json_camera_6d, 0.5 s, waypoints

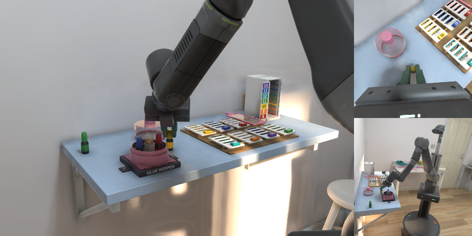R -20 39 890, 3 65 76, 100 2 -6, 13. Camera 333, 1 -96 -27
{"arm": {"position": [-0.020, 0.039, 0.890], "rotation": [0.054, -0.764, 0.643, 0.998, 0.020, -0.061], "gripper": 0.013}}

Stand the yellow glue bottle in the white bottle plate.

{"arm": {"position": [-0.043, -0.037, 0.770], "rotation": [-0.237, -0.759, 0.607, 0.958, -0.077, 0.277], "gripper": 0.000}}
